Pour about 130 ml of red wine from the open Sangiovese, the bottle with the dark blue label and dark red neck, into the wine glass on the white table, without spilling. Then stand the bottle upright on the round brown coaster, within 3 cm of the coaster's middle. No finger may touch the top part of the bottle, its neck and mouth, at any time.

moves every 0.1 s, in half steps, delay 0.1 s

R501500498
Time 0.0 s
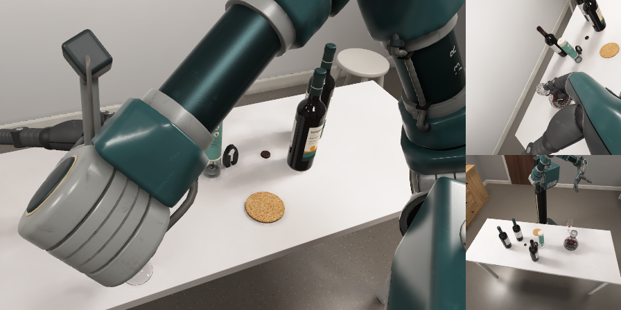C543 R459574334417527549556536575096t515488623i521606624m504606625r487607622l472604602e534520340

R501504498
R501514498e498516501
R502530499e500532500
R502546499e498544501
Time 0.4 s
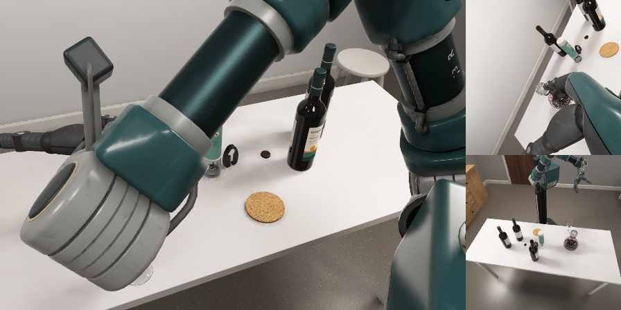C543 R459576334417527549556536575096t515488623i521606624m504606625r487607622l472604602e534521340

R502552499e496546499
R501550498e496546499
R503544497e498544501
R503540497e498544501
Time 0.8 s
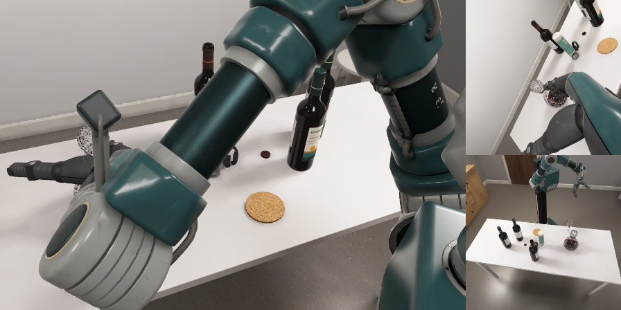C543 R459588334417527549556536575096t515488623i521606624m504606625r487607622l472604602e534532340

R501540498e498544501
R501540498e498544501
R501542498e500544500
R502542499e500544500
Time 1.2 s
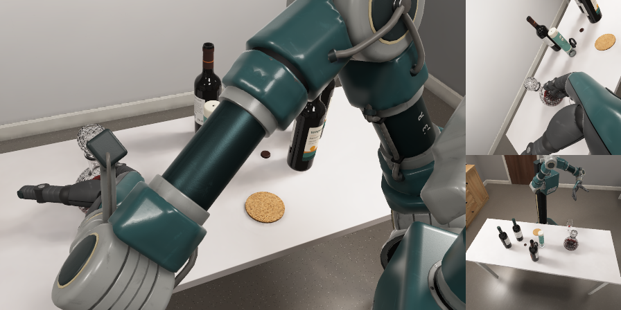C543 R459596334417527549556536575096t515488623i521606624m504606625r487607622l472604602e534539340

R502534499e502542501
R502520499e505532503
hold
hold
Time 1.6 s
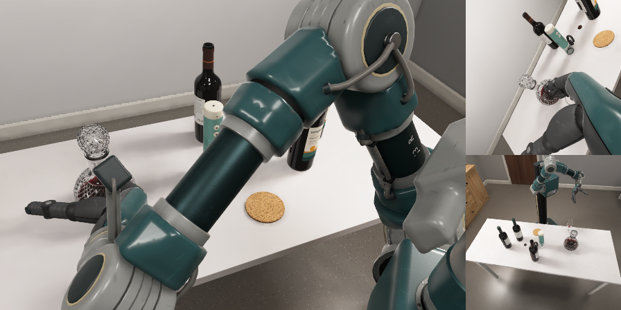C543 R459602334417527549556536575096t515488623i521606624m504606625r487607622l472604602e534547340

hold
hold
hold
R507500494486492496500e496506543
R514498492472484491500e503508580
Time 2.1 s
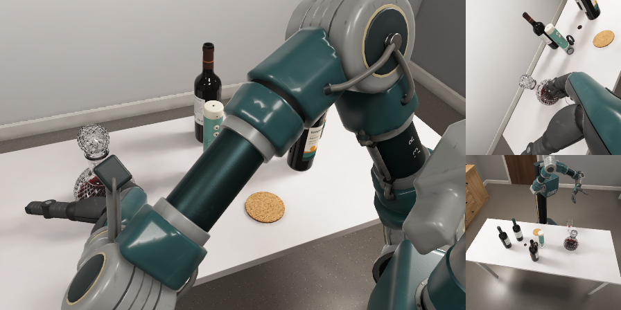C543 R459602334417527549556536575096t515488623i521606624m504606625r487607622l472604602e534547340

R525490493457476488500
R535484492447470482500
R545472497444466481500
R550464508444462481500
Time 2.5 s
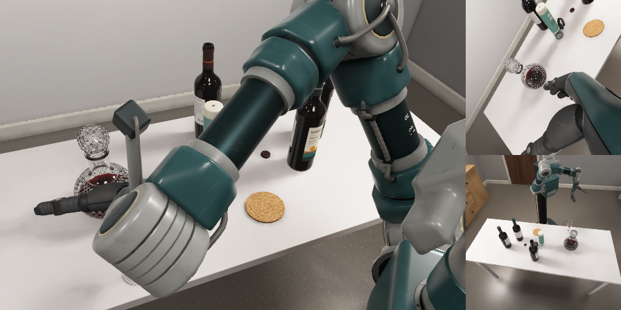C543 R463601331414545525548552570096t515488623i521606624m504606625r487607622l472604602e539548360

R557454531449460482500
R562450557455462482500
R559456583467466487500
R551468598479470492500e581568599
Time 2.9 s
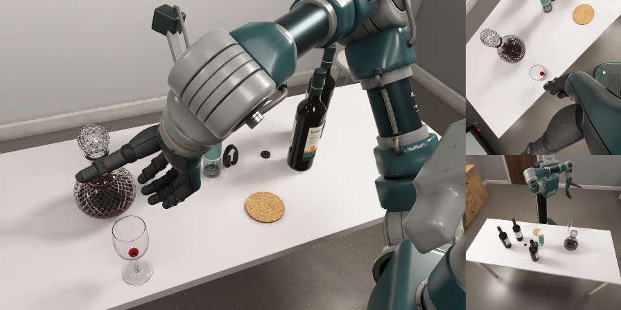C543 R475592336421558483538570560096t515488623i521606624m504606625r487607622l472604602e553556388

R541484607490476495500e577564580
R535494613499482496500e574556560
R527506615506488498500e566556549
R525514614508492500500e558558543
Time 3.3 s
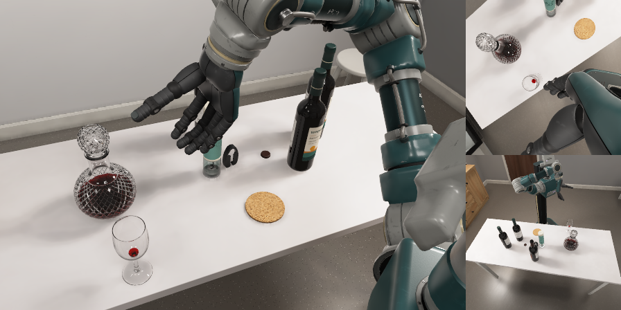C543 R484588358428559463531575559096t515488623i521606624m504606625r487607622l472604602e570570406

R520524613513494500500e552558537
R518528611515496502500
R517532610518498503500
R517534610520500503500
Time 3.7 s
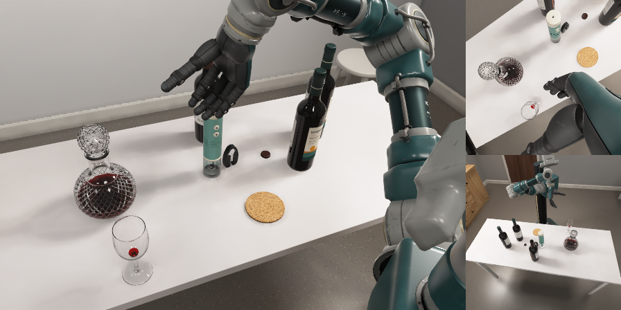C543 R489593382430561463527570566096t515488623i521606624m504606625r487607622l472604602e581581414

R517538608524502503500
R516542606524504503500
R516544604526506503500
R516544604526506503500
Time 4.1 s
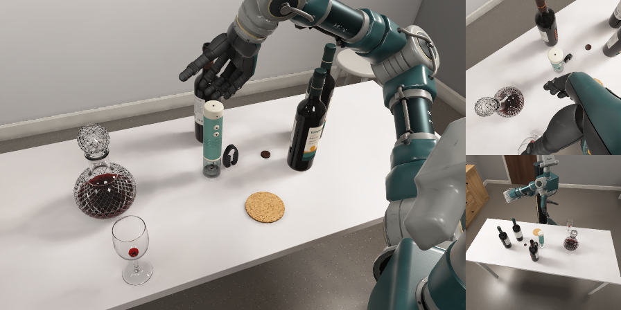C543 R492601406429564473526560575096t515488623i521606624m504606625r487607622l472604602e589593418

R518544603528506504500
R519546603529508506500
R521546602531510506500
R521548602533510505500
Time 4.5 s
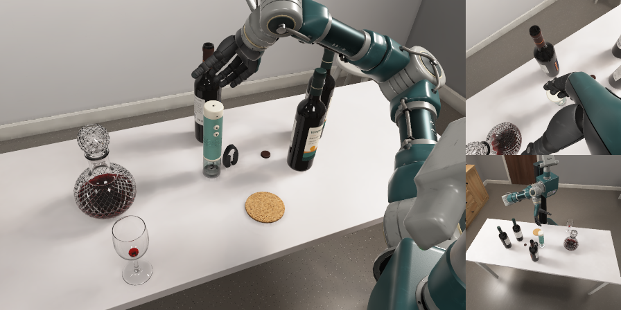C543 R496612432426566490528544585096t515488623i521606624m504606625r487607622l472604602e599607420

R523548600535512505500
R527548598535512506500
R532548595537514506500
R535548592540516507500
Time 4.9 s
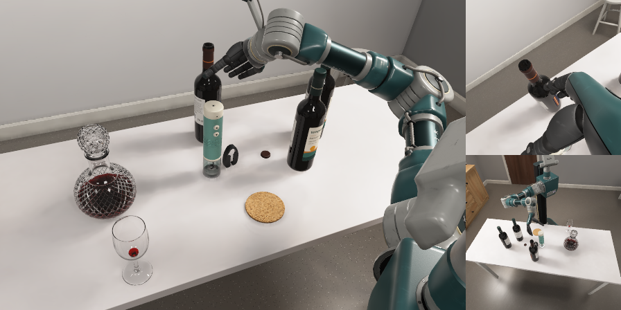C543 R501623454424564512534524591096t515488623i521606624m504606625r487607622l472604602e607616418

R533540576535514506500
R527532559529512506500
R519522538522508504500
R513514523516506504500
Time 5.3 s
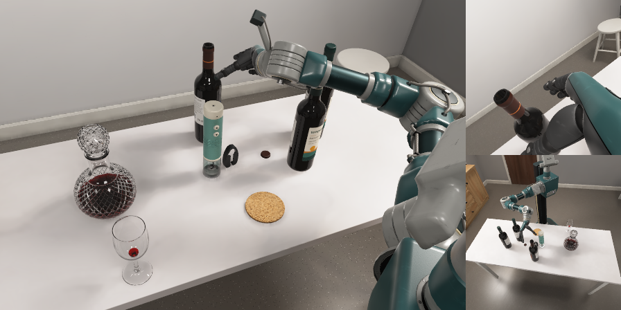C543 R507630469424557531541506591096t515488623i521606624m504606625r487607622l472604602e612620416

R507506510
R502502501502502501500e501508498
R501498498e499506498
Re498506499
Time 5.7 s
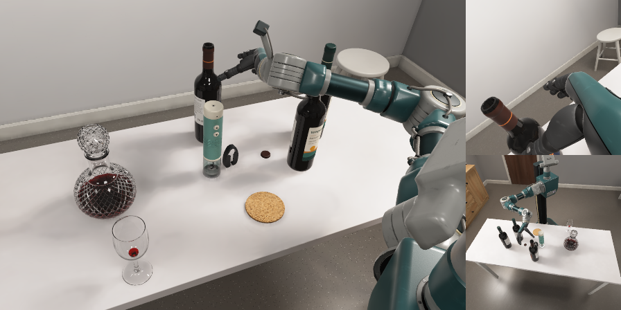C543 R509632473424553537544500590096t515488623i521606624m504606625r487607622l472604602e613622416

hold
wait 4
R501496496
hold
R501496496
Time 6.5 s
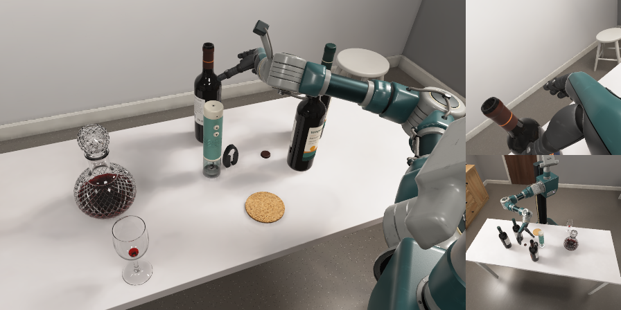C543 R509632473424553537544500590096t515488623i521606624m504606625r487607622l472604602e613623416

hold
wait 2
R489508497500494500500
R475522499500490500500
R468542503500488500500
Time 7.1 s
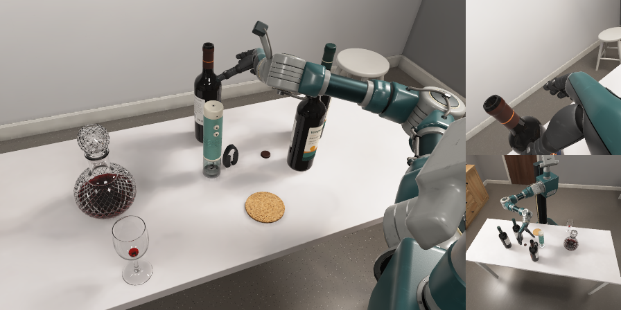C543 R506634473423553534541500591096t515488623i521606624m504606625r487607622l472604602e612622416

R466558506500488500500
R467564508500490500500
R467566510500492500500
R469566509500492500500
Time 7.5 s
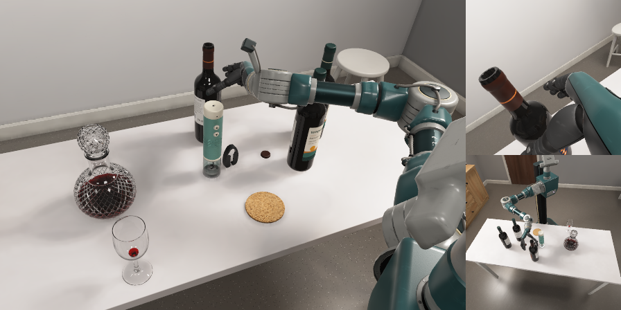C543 R499645475420553529535500594096t515488623i521606624m504606625r487607622l472604602e610620417

R471568506500492500500
R471566506500494500500
R473566506500494500500
R478556504
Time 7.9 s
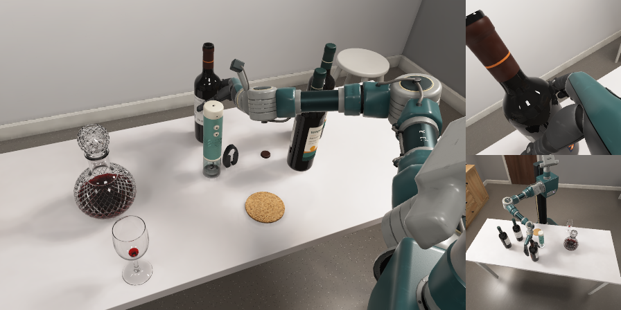C543 R492661477419553524529500596096t515488623i521606624m504606625r487607622l472604602e600616420

R486542502
R492526500
R496516499
R498506499
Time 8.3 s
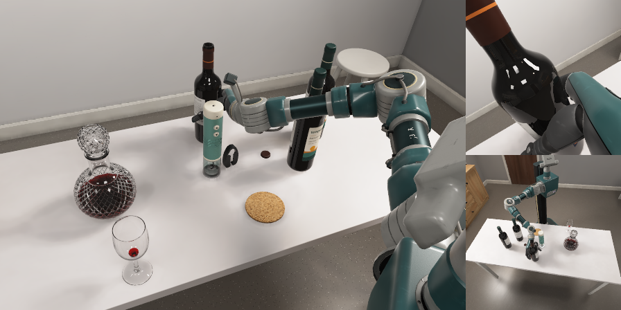C543 R489668478419553524529500596096t515488623i521606624m504606625r487607622l472604602e596616421

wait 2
Rt500502501m500497500r500497500l500498501
Rt500505501m500495500r500495500l500497502
Rt500504501m500495500r500495500
Rt500506501m500495500r500495500
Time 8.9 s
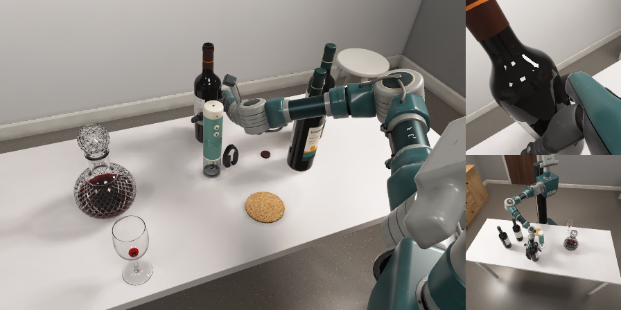C543 R489669478419553524529500596096t515491624i521606624m504603625r488603622l472602603e595616421

Rt500506500m500495500r500495500l500497502
Rm500495500r500495500l500496502
Rt500504500m500495500r500495500
Rt500505500m500495500r500495500l500498501
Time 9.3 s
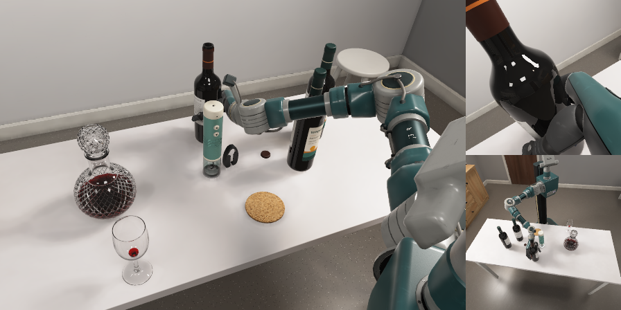C543 R489668478419553524529500596088t515498624i521606624m504597625r488597622l472598605e595616421

Rt500506500m500495500r500495500l500498501
Rt500505500m500495500r500495500
Rt500505500m500495500r500495500l501497501
Rt500505500m500495500r500495500l501496502
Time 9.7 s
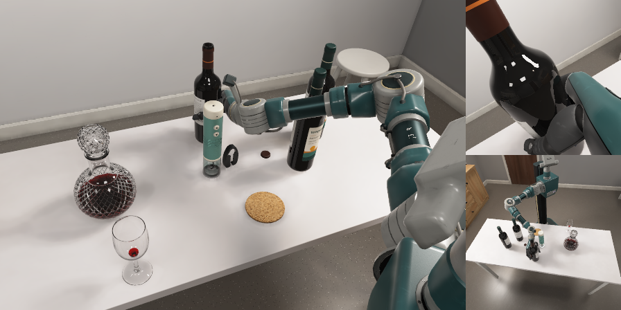C543 R489668478419553524529500596079t515504624i521606624m504590625r488590622l472596607e595616421

Rt500505500m500495500r500495500
Rt500499500m500495500r500501500l500496502
Rt500509500i500496501m500498500r500503500l499500500
Rt501528497i499486504m500494499l500501500
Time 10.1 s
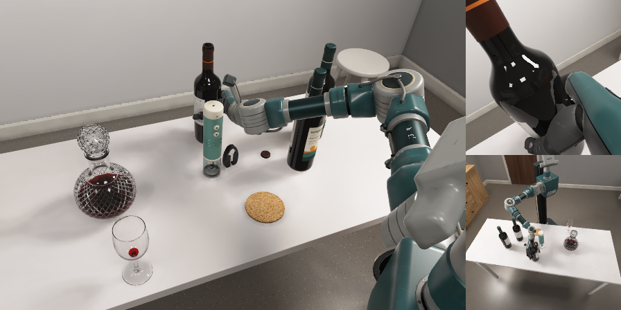C543 R489668478419553524529500596076t515505624i521606624m504586625r488589622l472591608e595616421

Rt503545490i499477504m500489498
Rt503545488i499477504m500485498r500496500
Rt503545488i500479503m500486498r500495500
Rr500498500
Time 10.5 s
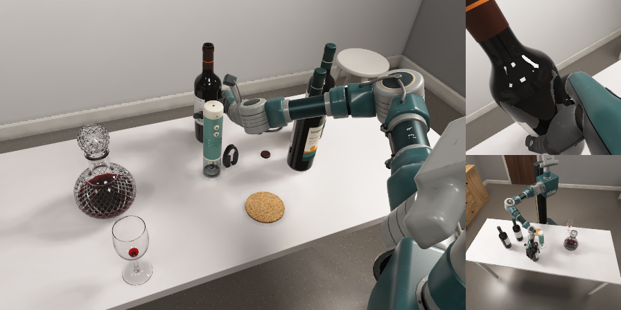C543 R489668478419553524529500596067t516509624i520598627m504586625r488589622l472593608e595616421

R501496496i500485502r500503500
R503482495i500488502r500502500
R505464494r500498500
R512432490501500496500t504545488i500485502r500494500e532506495
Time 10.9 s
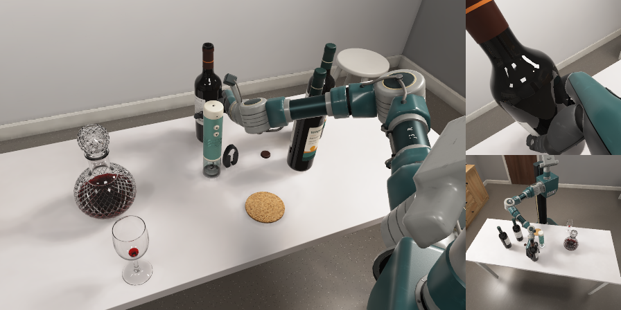C543 R490668478419553524529501596066t513510624i520598627m504586625r487591622l472593608e596616421

R519406486498500494500e540506493
R528394481497500490500t508545488i500482503r500498500e537506491
R527394480496500487500
R526400476494500485500
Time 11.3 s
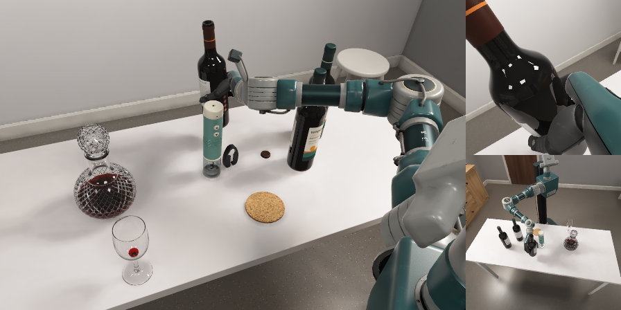C543 R494650475422558523529500596066t512510624i520597627m504586625r487591621l472593608e603617419

R526402474494498485500t509545488
R526404467495494483500
R525406464495490483500
R526412459492486481500
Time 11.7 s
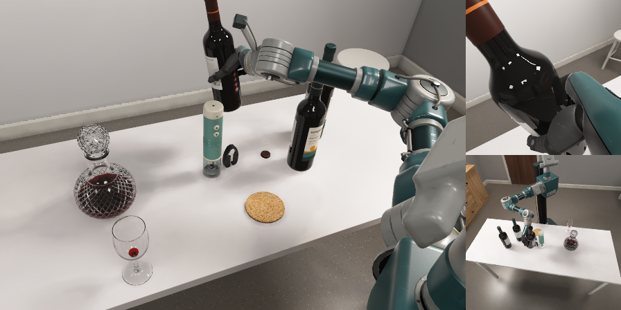C543 R500632469428567519527502596067t514510624i520599626m504586625r487590621l472593608e607617418

R525416455492482479500r499500500
R520422448493480477500
R519432442495480474500
R515446437495478474500
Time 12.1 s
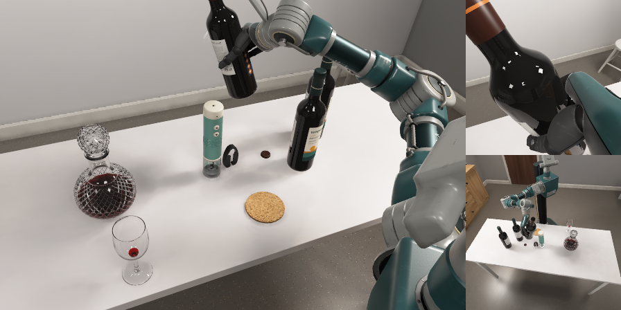C543 R505617460437578506515504599067t514510624i520599626m504586625r487591621l472593608e606615419

R512458434495476474500t508545488r500498500
R507474429495474474500
R502488429497474474500
R499502425497476474500r500502500
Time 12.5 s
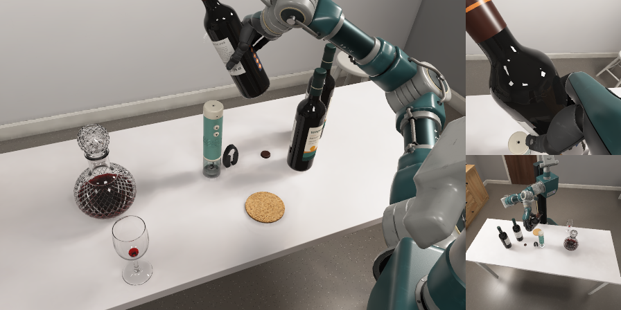C543 R507611446452588494498506600067t516510624i520599626m504586625r487590621l472593608e602611419

R497514426499476475500
R495528424499476475500t505545488i500482503r501500500
R493536425500476477500r501495500
R491544428500478479500
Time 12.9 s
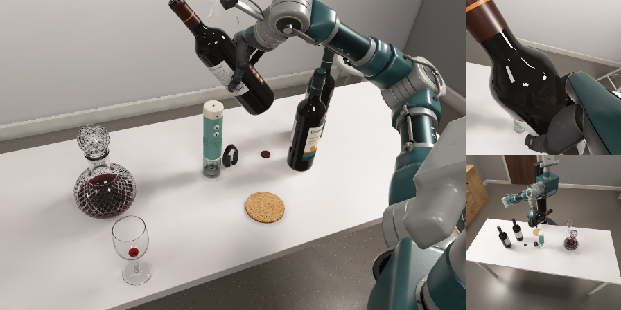C543 R507617429472595486480509598067t516510624i520599626m504586625r487590621l472593608e598608420

R490550430503478480500r500501500e488492501
R490556430503480480500e486490502
R491560432503480480500e484492503
R491564434503482482500i501482503r500498500
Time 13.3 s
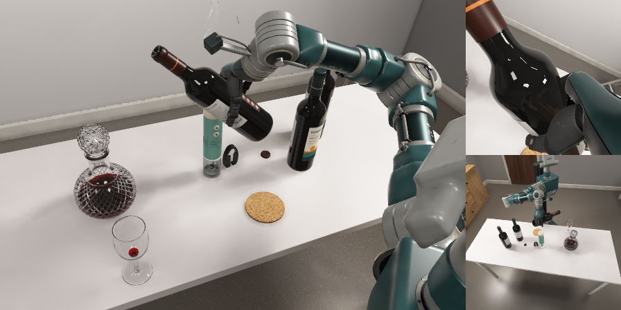C543 R505628416485598484469510594067t516510624i520599626m505586625r487591621l472593608e596607420

R490564436504482484500
R492566436502484485500
R492568438502484487500m499487498r500501500
R495568439504486486500
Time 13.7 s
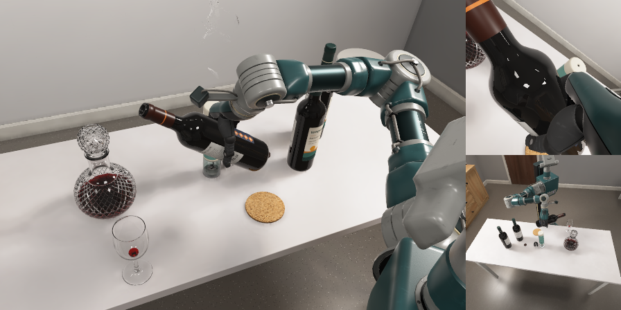C543 R503645402500599486457513589068t516510624i521600626m505586626r487590621l472593608e589606421

R497568438505486488500
R499570440505488488500i500482503r500498500e457496502
R502570443503488489500e456498500
R506558450504490491500e460500499
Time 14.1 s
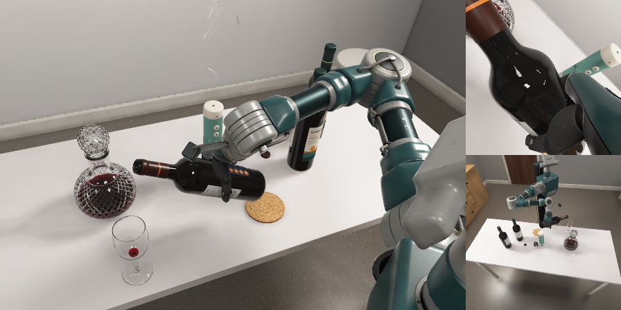C543 R503659391508599489451514586068t516510624i521600626m504586626r487590621l472593608e582606421

R509544458502492493500r500501500e468504499
R508528471503494495500e477504498
R505516480e485504500
R504504491t504545488r500498500e496502499
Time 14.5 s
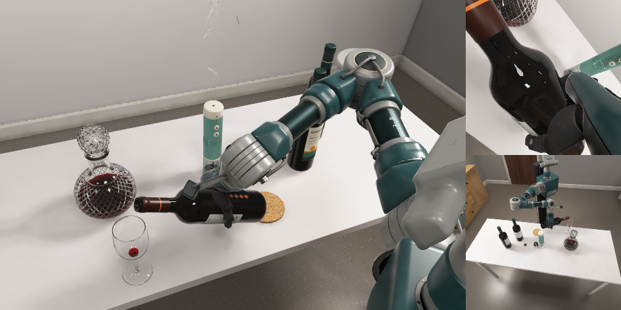C543 R504669384513599491447514584068t516510624i521600626m504586626r487591621l472593608e574606421

Re502500499
R501494498
Rr500501500
R499492498501500498500
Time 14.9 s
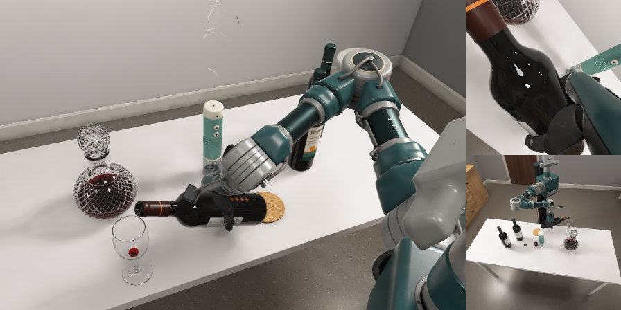C543 R505670384513599491447515584068t516510624i521600626m504586626r487590621l472593608e573606421

R502486501507498488500
R506476505512498478500i500483503r500498500
R504468507516496475500
R503464510516496475500
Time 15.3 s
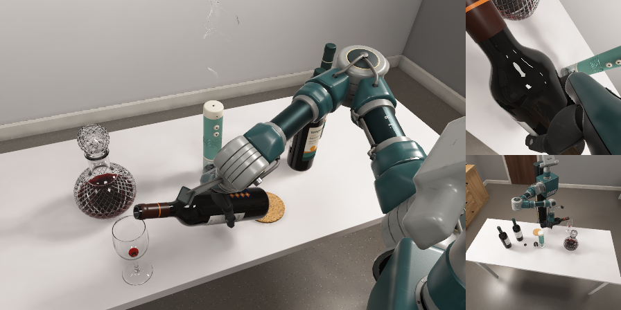C543 R506666385525597498447516584068t516510624i521600626m504586626r487590621l472593608e567603420

R503462510514496477500r500501500
R505458509514496477500
R504460507513496480500e481472491
R502464506510496485500r500498500e486466487
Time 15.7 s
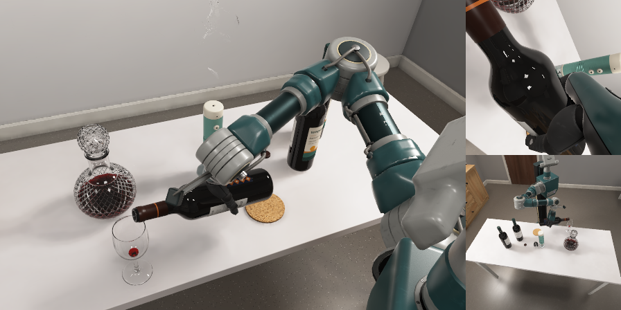C543 R507660388539592506448516584068t516510624i521600626m504586626r487591621l472593608e563599418

R501470504507496490500t504549485i499474502m500483497r500493500l500497501e490470488
R501476502506498492500i499474502l500495501e493474490
R499484498i499474502r501493500e494484493
R499490496501500498500t504551485i500476502r501493500e499494498
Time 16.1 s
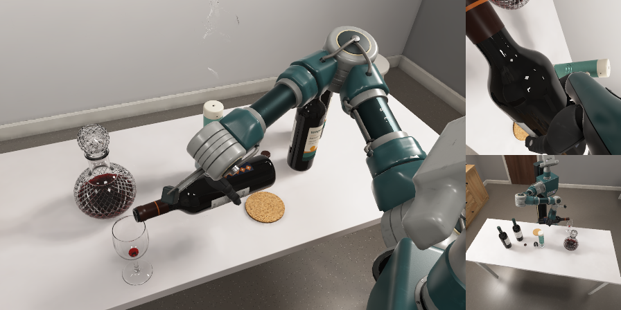C543 R507655389546588512447516583067t516508624i521597627m504583626r487587621l473589609e560593416

Re500500500
R501496498
hold
hold
